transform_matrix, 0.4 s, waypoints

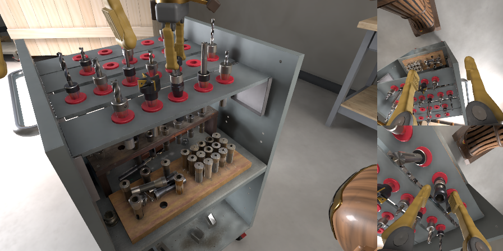R 598 -59 451, 0 0 -100, -64 77 0, 42. L 391 184 584, -3 0 -100, 0 100 0, 100. Camera 152 210 654, 65 -44 -62, -57 -82 -2
right matrix: -0.768 -0.640 -0.004 0.598 -0.640 0.768 0.001 -0.059 0.002 0.003 -1.000 0.451; gripper: 0.042
left matrix: -1.000 0.001 -0.025 0.391 0.001 1.000 0.005 0.184 0.025 0.005 -1.000 0.584; gripper: 0.100

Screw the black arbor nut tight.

right matrix: 0.220 -0.976 -0.005 0.597 -0.976 -0.220 -0.002 -0.059 0.001 0.006 -1.000 0.450
left matrix: -1.000 0.001 -0.024 0.391 0.001 1.000 0.004 0.184 0.024 0.004 -1.000 0.584
